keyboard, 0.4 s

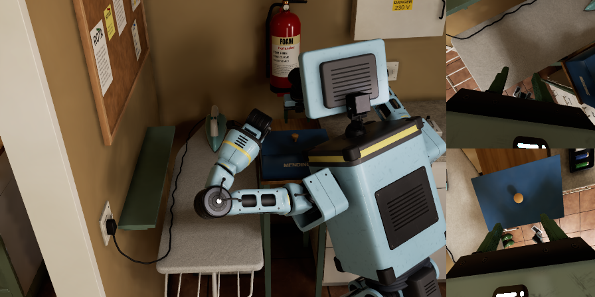R 249 949 1741, 1 97 26, 100 -1 -1, 80. L 3 931 1418, -32 90 28, 66 0 76, 50. Base. Camera 2095, -3 52 85, 100 6 0

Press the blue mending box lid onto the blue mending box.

esc
